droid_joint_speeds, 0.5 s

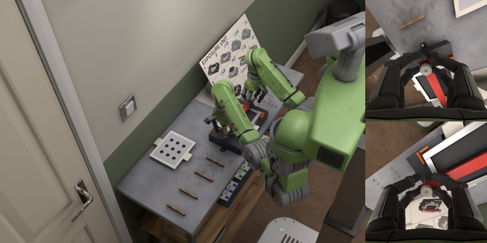R joints 14 -19 58 79 107 162 33, 439 -286 117, 0 -1 -100, 48 88 -1, 19, tips 18 -18 146, 18 18 147, -18 20 147, -18 -19 147. L joints -33 -6 75 35 133 131 -38, 463 -54 117, -1 0 -100, 91 -40 -1, 20, tips 19 18 147, 18 -18 147, -18 -19 147, -18 19 147. Torso joints 790. Base. Camera -134 942 1562, 41 -50 -76, -82 -56 -7

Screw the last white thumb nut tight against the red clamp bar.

[-0.07, 0.19, -0.17, 0.00, -0.10, 0.09, 2.23, 0.85, 0.000, 0.000, 0.000, 0.000, 0.000, 0.000, 0.000, -0.004, -0.002, 0.000, 0.002, -0.001, -0.04, 0.15, 0.11, -0.41, 0.15, -0.24, -2.05, 0.84, 0.000, 0.000, 0.000, 0.000, 0.000, 0.000, 0.000, 0.002, -0.002, 0.000, 0.000, 0.000, 0.000, 0.000, 0.000, 0.000]
